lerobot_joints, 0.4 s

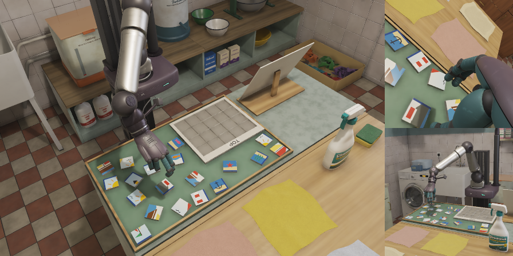R joints 8 33 -28 89 60 43 -76, 601 -193 138, 2 1 -100, 99 15 2, 66, tips 15 7 124, 24 87 125, 7 87 125, -9 41 66, -22 39 59. Torso joints 604. Base. Camera 1216 -446 950, -60 37 -70, 57 82 -5
{"j1.pos": 8.2, "j2.pos": 33.4, "j3.pos": -27.7, "j4.pos": 89.4, "j5.pos": 60.0, "j6.pos": 42.8, "j7.pos": -76.0, "grip.pos": 68, "thumb_x.pos": 15.2, "thumb_y.pos": 6.5, "thumb_z.pos": 124.3, "index_x.pos": 23.8, "index_y.pos": 87.5, "index_z.pos": 125.4, "middle_x.pos": 6.8, "middle_y.pos": 86.9, "middle_z.pos": 125.4, "ring_x.pos": -9.5, "ring_y.pos": 40.6, "ring_z.pos": 65.9, "little_x.pos": -21.7, "little_y.pos": 38.9, "little_z.pos": 59.3, "t1.pos": 603.5, "forward.pos": 0.0, "left.pos": 0.0, "turn_left.pos": 0.0}

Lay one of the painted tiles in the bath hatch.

{"j1.pos": 8.5, "j2.pos": 33.5, "j3.pos": -27.4, "j4.pos": 89.4, "j5.pos": 60.0, "j6.pos": 42.7, "j7.pos": -76.2, "grip.pos": 69, "thumb_x.pos": 15.2, "thumb_y.pos": 6.2, "thumb_z.pos": 124.3, "index_x.pos": 23.8, "index_y.pos": 87.2, "index_z.pos": 125.4, "middle_x.pos": 6.8, "middle_y.pos": 86.7, "middle_z.pos": 125.4, "ring_x.pos": -9.5, "ring_y.pos": 40.6, "ring_z.pos": 65.7, "little_x.pos": -21.6, "little_y.pos": 38.7, "little_z.pos": 59.9, "t1.pos": 560.2, "forward.pos": -0.1, "left.pos": -0.1, "turn_left.pos": 0.0}
